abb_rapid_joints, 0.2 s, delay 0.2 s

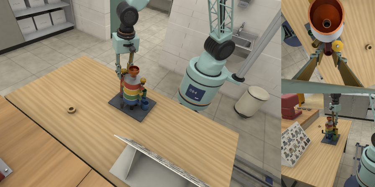R joints 39 26 120 0 34 -94, 521 -393 189, 0 0 -100, 83 -56 0, 40. Torso joints 83. Base. Camera 1132 42 774, -64 -32 -70, -54 83 11
MoveAbsJ [38.6,26.4,119.8,-0.2,33.7,-94.4], vmax, fine, tool0;
g_MoveTo 40.2;
Set_torso [83.0];
Set_base [0.0,0.0,0.0];

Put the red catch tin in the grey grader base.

MoveAbsJ [38.8,26.8,119.9,0.4,33.3,-95.0], vmax, fine, tool0;
g_MoveTo 32.0;
Set_base [0.0,-0.1,0.0];
